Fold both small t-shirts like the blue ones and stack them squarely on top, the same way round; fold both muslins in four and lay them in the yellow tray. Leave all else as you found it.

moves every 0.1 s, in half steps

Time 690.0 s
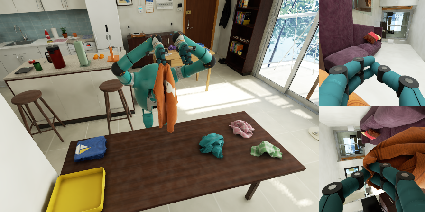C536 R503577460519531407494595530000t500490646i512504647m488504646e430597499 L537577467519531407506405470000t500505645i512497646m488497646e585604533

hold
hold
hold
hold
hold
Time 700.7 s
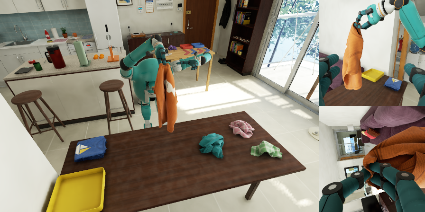C536 R504577460520531407494595531000t500490646i512504647m488504646e435603534 L542609535433486427427500568110t500565646i512437647m488437647e609634645

hold
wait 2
Le495486504
hold
Le494482506
hold
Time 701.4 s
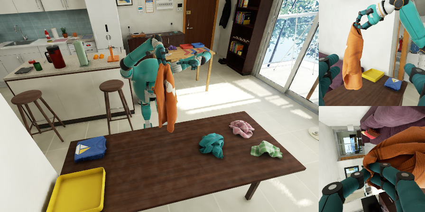C536 R504577460520531407494595531000t500490646i512504647m488504646e435603534 L542609535433486427427500568110t500565646i512437647m488437647e608631646

Le494480506
hold
Le493480505
Le492478507
Le490478506
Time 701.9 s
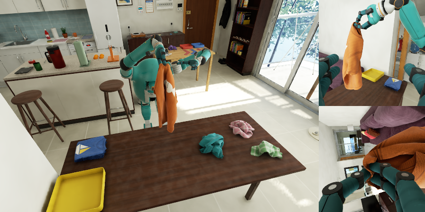C536 R504577460520531407494595531000t500490646i512504647m488504646e435603534 L542609535433486427427499568110t500565646i512437647m488437647e607626648

Le491480504
Le491480504
Le490478506
L500502500501500498500e488478505
Le488476505
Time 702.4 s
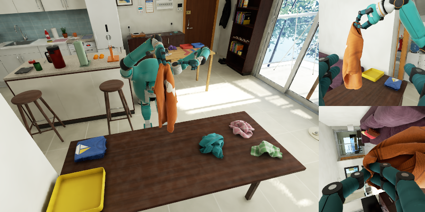C536 R504577460520531407494595531000t500490646i512504647m488504646e435603534 L542609535433486427427500568110t500565646i512437647m488437647e604620649

L498500499t500497500i500503500m500502500e486474504
R500502500 L489504487500494500500t500489500i500511500m500510500e497486489
R500510500 L476512473503486499500t500488500i500512500m500511500
R501510498 L472514468503484499500i500512500m500511500
R499508497 L479512477503488499500t500495500i500512500m500511500
